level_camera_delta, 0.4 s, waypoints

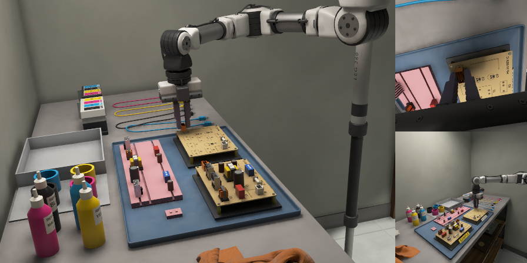R -70 429 1198, 0 100 0, 97 0 23, 14. Base. Camera 490, -3 36 93, 100 7 0

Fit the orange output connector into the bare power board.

R500506500500500500496 B500500500
